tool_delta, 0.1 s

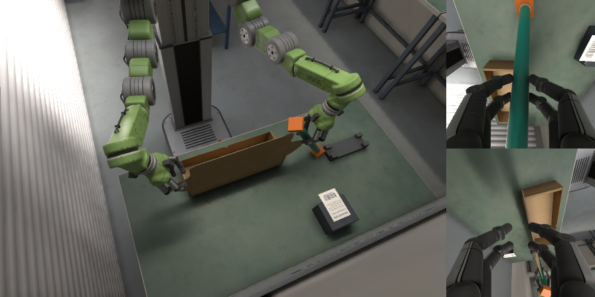R -109 817 333, 43 90 10, -15 -4 99, 26, tips 18 -21 147, 18 21 146, -18 21 146, -18 -21 147. L 350 859 532, -24 97 -10, 38 0 -93, 24, tips 19 20 146, 18 -20 146, -18 -20 147, -18 19 147. Base. Camera 1936, 4 88 48, 100 -4 0

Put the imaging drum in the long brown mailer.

R508508515496518481501t500500500i500500500m500500500r500500500 L500500500500500500498t500500499i500501499m500500500r500500500 B500500500
